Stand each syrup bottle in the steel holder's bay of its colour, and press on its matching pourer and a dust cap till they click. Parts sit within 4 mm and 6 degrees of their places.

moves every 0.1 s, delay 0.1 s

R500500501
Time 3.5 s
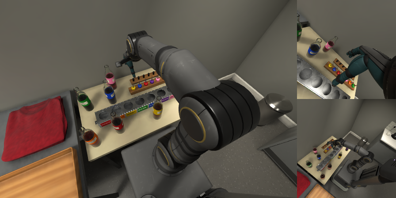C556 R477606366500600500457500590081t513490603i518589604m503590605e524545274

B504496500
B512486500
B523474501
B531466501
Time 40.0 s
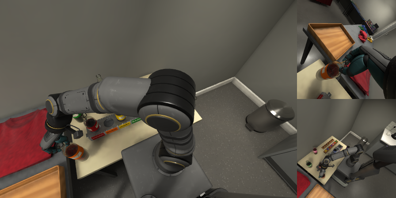C556 R418623281500600500418500442018t513524604i518554605m503555606e508546281

R516491512500501500500
R524497518
R530498524500502500500
R535499531500502500500
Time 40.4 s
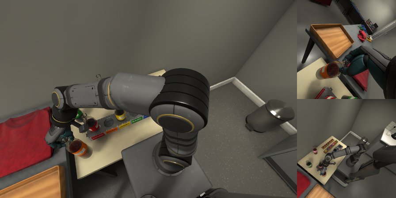C556 R426621286500600500418500443018t513523604i518554605m503555606e514545280

R537498538500503500500
R536498544500503500500
R532498548500503499500
R525499551500503499500
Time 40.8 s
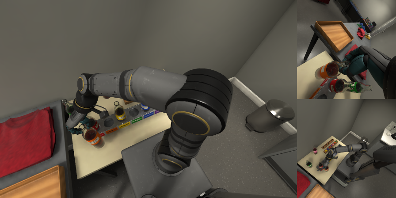C556 R438621301499600500416499446018t513523604i518554605m503555606e520545279

R517498551
R509499548500502500500
R503498542
R499498534500502500500
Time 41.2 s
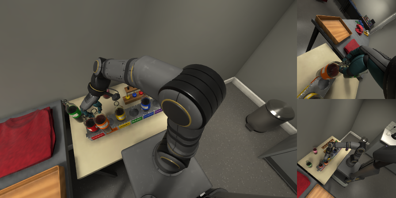C556 R442621316500600500414500448018t513523604i518554605m503555606e517545282

R498499526
R498502517
R498505510
R499505505
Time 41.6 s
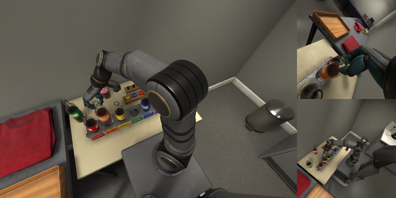C556 R441622325500600500414500449018t513523604i518554605m503555606e511547287

R500502502
hold
hold
R501499500
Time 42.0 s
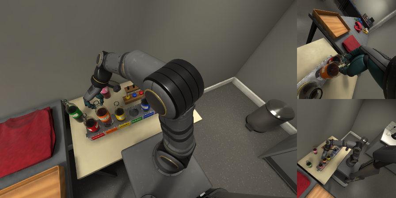C556 R441623326500600500414500450018t513523604i518554605m503555606e510547287

R501500500
R501501499
R502501499
R502501499
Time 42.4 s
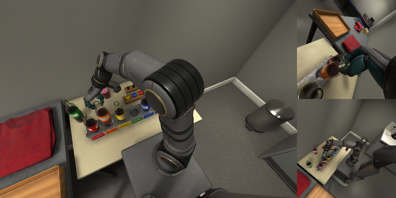C556 R441624325500600500414500450018t513523604i518554605m503555606e510547287

R502502500t500514496m500493497
R501503500
R501505500
R501504500
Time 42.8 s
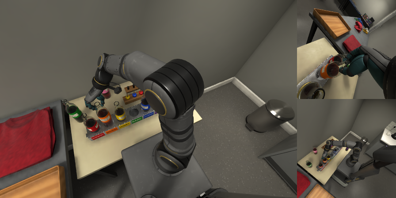C556 R442625325500600500414500450018t513523604i518554605m503554605e510547287

R501505500
hold
R500500501
hold
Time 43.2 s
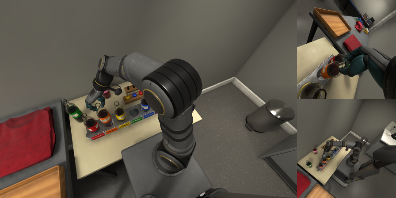C556 R442627325500600500414500449018t512523604i517553605m503554605e509547288

hold
R501504501
R501509501
R501516501
